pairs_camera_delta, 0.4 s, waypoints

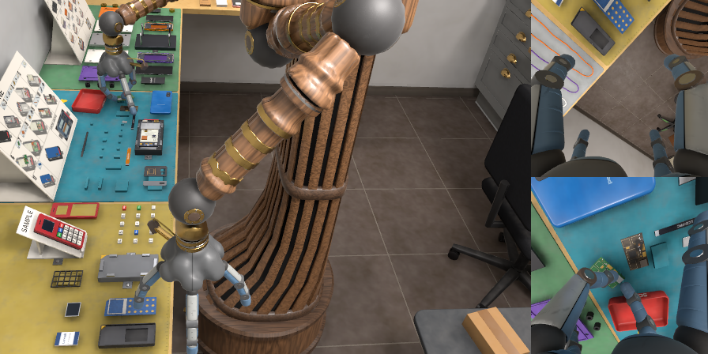R -543 -301 1973, -8 76 64, -84 29 -46, 13, tips 0 -16 179, 144 0 159, 0 16 179, -146 0 158. L -151 256 1103, -8 76 64, -9 -65 75, 195, tips 0 110 179, 110 0 179, 0 -110 179, -110 0 179. Base. Camera 1937, 9 -76 -64

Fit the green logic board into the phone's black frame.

R: position x=+0 y=+0 z=+0 grip=-13 thumb thumb_x=+0 thumb_y=+8 thumb_z=+0 index index_x=+3 index_y=+0 index_z=-2 middle middle_x=+0 middle_y=-8 middle_z=+0 ring ring_x=+0 ring_y=+0 ring_z=+0 | L: position x=+0 y=+0 z=+0 | base forward=+0 left=+0 turn_left=+0.0
